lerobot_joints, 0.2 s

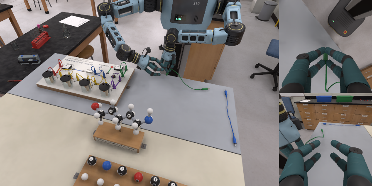R joints 69 71 -91 104 151 -50 -5, 432 -146 999, 1 91 -41, 100 -1 0, 24, tips 19 -20 131, 19 20 131, -19 20 131, -19 -20 131. L joints 80 0 -98 99 -102 83 -131, 320 -99 924, 2 -1 -100, -62 78 -2, 0, tips 19 5 130, 19 -6 131, -19 -8 131, -19 9 131. Torso joints 748. Base. Camera 1220 -195 1585, -71 -6 -70, -10 100 2
{"right_j1.pos": 68.9, "right_j2.pos": 71.3, "right_j3.pos": -91.2, "right_j4.pos": 104.3, "right_j5.pos": 151.1, "right_j6.pos": -50.3, "right_j7.pos": -4.7, "right_grip.pos": 22, "right_thumb_x.pos": 18.6, "right_thumb_y.pos": -19.9, "right_thumb_z.pos": 131.2, "right_index_x.pos": 18.6, "right_index_y.pos": 20.4, "right_index_z.pos": 130.8, "right_middle_x.pos": -18.6, "right_middle_y.pos": 20.0, "right_middle_z.pos": 131.1, "right_ring_x.pos": -18.6, "right_ring_y.pos": -20.5, "right_ring_z.pos": 131.3, "left_j1.pos": 80.2, "left_j2.pos": -0.1, "left_j3.pos": -98.4, "left_j4.pos": 98.8, "left_j5.pos": -102.4, "left_j6.pos": 82.7, "left_j7.pos": -130.9, "left_grip.pos": 0, "left_thumb_x.pos": 18.6, "left_thumb_y.pos": 4.6, "left_thumb_z.pos": 130.3, "left_index_x.pos": 18.6, "left_index_y.pos": -6.0, "left_index_z.pos": 130.7, "left_middle_x.pos": -18.6, "left_middle_y.pos": -8.0, "left_middle_z.pos": 131.4, "left_ring_x.pos": -18.6, "left_ring_y.pos": 8.7, "left_ring_z.pos": 131.1, "t1.pos": 748.3, "forward.pos": 0.0, "left.pos": 0.0, "turn_left.pos": 0.0}

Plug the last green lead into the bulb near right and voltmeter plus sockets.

{"right_j1.pos": 66.2, "right_j2.pos": 57.1, "right_j3.pos": -89.6, "right_j4.pos": 101.7, "right_j5.pos": 147.0, "right_j6.pos": -46.6, "right_j7.pos": -1.5, "right_grip.pos": 22, "right_thumb_x.pos": 18.6, "right_thumb_y.pos": -20.0, "right_thumb_z.pos": 131.2, "right_index_x.pos": 18.6, "right_index_y.pos": 20.4, "right_index_z.pos": 130.8, "right_middle_x.pos": -18.6, "right_middle_y.pos": 20.1, "right_middle_z.pos": 131.1, "right_ring_x.pos": -18.6, "right_ring_y.pos": -20.5, "right_ring_z.pos": 131.2, "left_j1.pos": 85.7, "left_j2.pos": 0.7, "left_j3.pos": -105.7, "left_j4.pos": 114.4, "left_j5.pos": -110.1, "left_j6.pos": 86.4, "left_j7.pos": -134.8, "left_grip.pos": 0, "left_thumb_x.pos": 18.6, "left_thumb_y.pos": -6.6, "left_thumb_z.pos": 124.6, "left_index_x.pos": 18.6, "left_index_y.pos": 11.5, "left_index_z.pos": 121.3, "left_middle_x.pos": -18.6, "left_middle_y.pos": 12.9, "left_middle_z.pos": 120.4, "left_ring_x.pos": -18.6, "left_ring_y.pos": -11.6, "left_ring_z.pos": 120.3, "t1.pos": 747.9, "forward.pos": -0.1, "left.pos": 0.1, "turn_left.pos": 0.0}
